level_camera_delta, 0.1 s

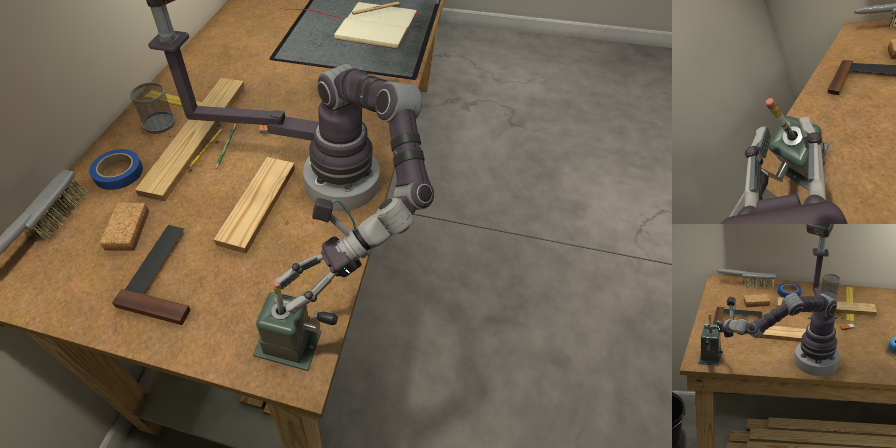R -80 588 362, -81 46 -37, -39 6 92, 36. Camera 1646, -2 77 64, 100 2 0

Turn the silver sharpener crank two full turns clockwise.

R517498497486506483500
